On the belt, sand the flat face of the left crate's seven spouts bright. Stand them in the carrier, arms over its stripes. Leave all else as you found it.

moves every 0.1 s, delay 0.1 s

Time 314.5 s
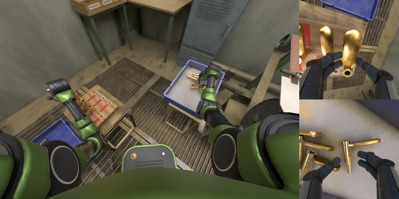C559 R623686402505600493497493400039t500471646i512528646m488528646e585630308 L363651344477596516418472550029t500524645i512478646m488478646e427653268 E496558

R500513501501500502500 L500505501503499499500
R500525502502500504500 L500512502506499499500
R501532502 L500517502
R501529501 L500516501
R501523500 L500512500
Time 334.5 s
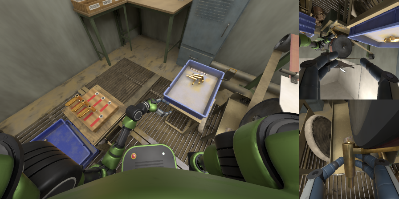C559 R662702279542575552579499438020t500482644i512519646m488518646e567660244 L533652322594535501498503600051t500535645i512466646m488467647e443660232 E496558

hold
hold
hold
hold
hold
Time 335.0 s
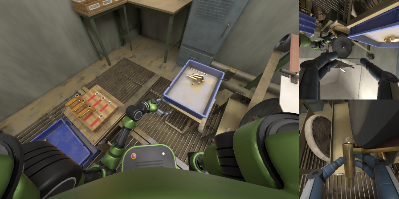C559 R662702279542575552579499438020t500482644i512519646m488518646e567660244 L533652322594535501498503600051t500535645i512466646m488467647e443660232 E496558

hold
hold
hold
hold
hold
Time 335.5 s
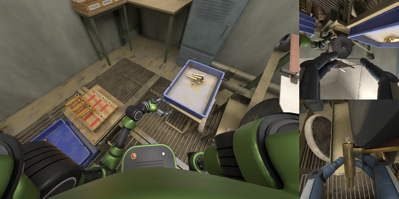C559 R662702279542575552579499438020t500482644i512519646m488518646e567660244 L533652322594535501498503600051t500535645i512466646m488467647e443660232 E496558

hold
R499496499
hold
Rt500527488i500471485
hold
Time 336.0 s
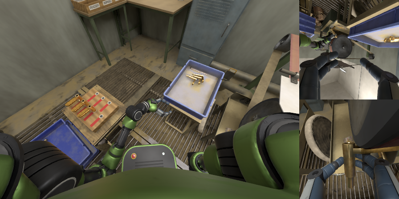C559 R662702279542575552579499438020t500482644i512519646m488518646e567660244 L533652322594535501498503600051t500535645i512466646m488467647e443660232 E496558

hold
hold
hold
hold
hold
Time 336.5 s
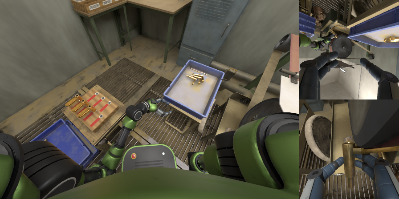C559 R662701279542575552579499438020t500482644i512519646m488518646e567660244 L533652322594535501498503600051t500535645i512466646m488467647e443660232 E496558

hold
hold
hold
R500497500
hold
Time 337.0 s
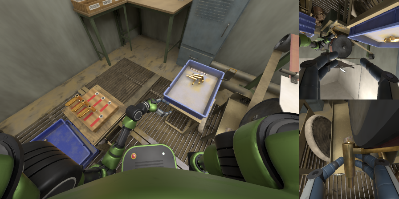C559 R662701279542575552579499438020t500482644i512519646m488518646e567660244 L533652322594535501498503600051t500535645i512466646m488467647e443660232 E496558

hold
R500497500
hold
hold
R499495499
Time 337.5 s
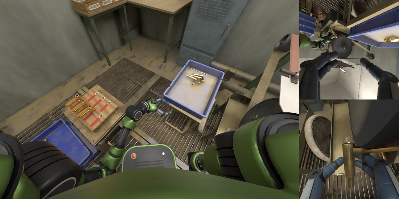C559 R662702279542575552579499438020t500482644i512519646m488518646e567660244 L533652322594535501498503600051t500535645i512466646m488467647e443660232 E496558

R498494498
R497492497
R497491496
R497491496
R497491496
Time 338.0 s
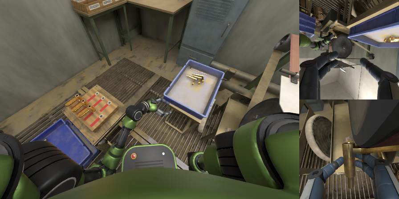C559 R661701278541575552579499438020t500482644i512519646m488518646e566660244 L533652322594535501498503600051t500535645i512466646m488467647e443660232 E496558

R497491496
R497491496
hold
R498493498
hold
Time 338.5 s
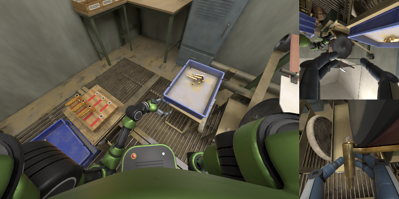C559 R661699277542575552579499438020t500481644i512519646m488518646e565660244 L533652322594535501498503600051t500535645i512466646m488467647e443660232 E496558

hold
R500496499
hold
hold
hold
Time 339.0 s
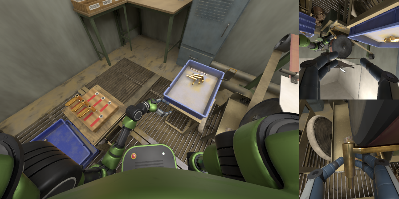C559 R661698277541575552579499438020t500481644i512519646m488518646e565660244 L533652322594535501498503600051t500535645i512466646m488467647e443660232 E496558

hold
hold
hold
R500497500
R500498500
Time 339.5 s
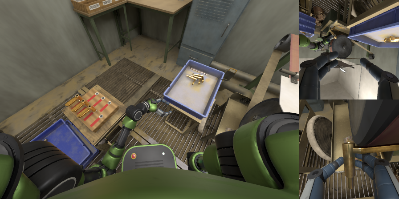C559 R661698277541575552579499438020t500481644i512519646m488518646e565660244 L533652322594535501498503600051t500535645i512466646m488467647e443660232 E496558

R500498501501499499500
R500498500
hold
hold
hold
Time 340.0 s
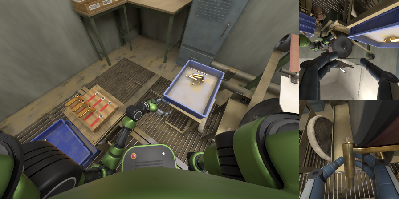C559 R661699277541574553579500439020t500481644i512519646m488518646e566660244 L533652322594535501498503600051t500535645i512466646m488467647e443660232 E496558

hold
hold
hold
hold
hold
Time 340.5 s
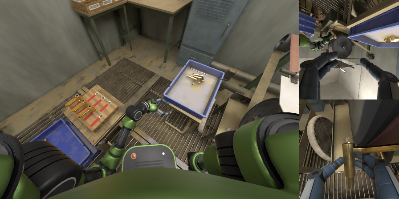C559 R661699277541574553579500439020t500481644i512519646m488518646e566660244 L533652322594535501498503600051t500535645i512466646m488467647e443660232 E496558

hold
hold
hold
hold
hold
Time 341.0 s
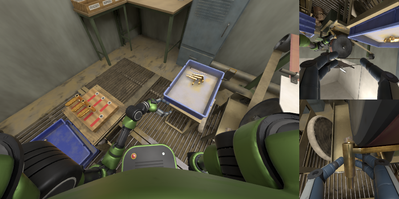C559 R661699277541574553579500439020t500481644i512519646m488518646e566660244 L533652322594535501498503600051t500535645i512466646m488467647e443660232 E496558

hold
hold
hold
hold
hold
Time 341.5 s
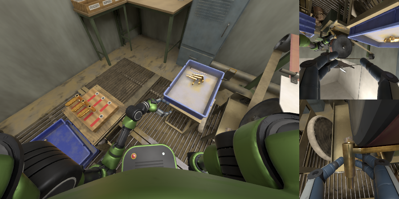C559 R661699277541574553579500439020t500481644i512519646m488518646e566660244 L533652322594535501498503600051t500535645i512466646m488467647e443660232 E496558

Rt500527488i500471484
hold
hold
hold
hold
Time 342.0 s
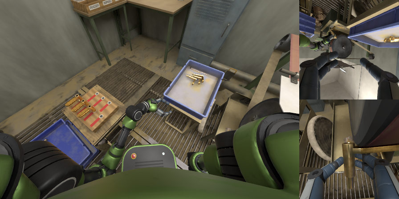C559 R661699277541574553579500439020t500481645i512519646m488518646e566660244 L533652322594535501498503600051t500535645i512466646m488467647e443660232 E496558

hold
hold
hold
hold
hold
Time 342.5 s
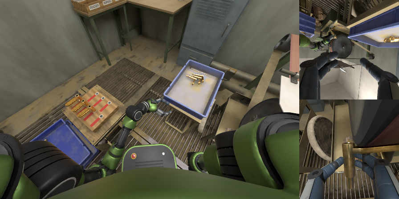C559 R661699277541574553579500439020t500481645i512519646m488518646e566660244 L533652322594535501498503600051t500535645i512466646m488467647e443660232 E496558

hold
hold
hold
hold
hold
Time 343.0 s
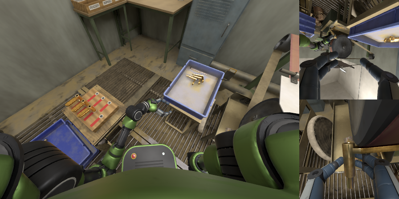C559 R661699277541574553579500439020t500481645i512519646m488518646e566660244 L533652322594535501498503600051t500535645i512466646m488467647e443660232 E496558

hold
hold
hold
hold
hold
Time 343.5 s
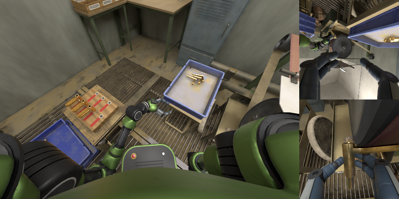C559 R661699277541574553579500439020t500481645i512519646m488518646e566660244 L533652322594535501498503600051t500535645i512466646m488467647e443660232 E496558

hold
hold
hold
hold
hold
